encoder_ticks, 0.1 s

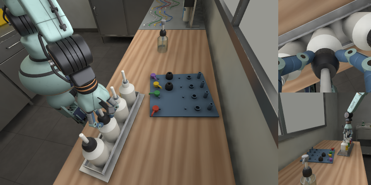R joints 34 35 103 3 37 114, 418 -287 154, 1 -2 -100, -86 -51 0, 36, tips 0 -25 146, 23 13 147, -22 14 146. Torso joints 318. Base. Camera 642 -504 556, -23 64 -73, 97 23 -10
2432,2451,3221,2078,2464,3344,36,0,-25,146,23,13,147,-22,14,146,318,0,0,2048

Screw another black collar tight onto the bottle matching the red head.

2432,2449,3224,2078,2458,3638,21,0,-14,140,5,1,138,-7,3,139,319,0,0,2048
